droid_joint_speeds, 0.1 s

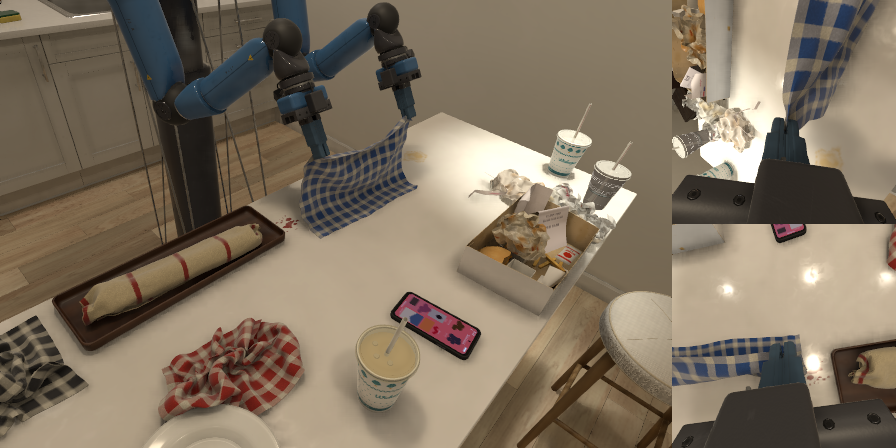R joints -25 9 123 -14 -102 19, 518 -67 1116, 54 0 -84, -1 -100 0, 2. L joints 5 5 128 3 -101 -93, 522 243 1115, 54 0 -84, -84 0 -54, 3. Torso joints 809. Base. Camera 1043 -650 1560, -49 61 -63, 73 67 9

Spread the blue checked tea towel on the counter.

[-0.09, -0.21, 0.07, -0.03, 0.05, 0.10, 0.96, 0.03, -0.25, 0.10, 0.02, 0.06, -0.02, 0.96, 0.000, 0.000, 0.000, 0.00]
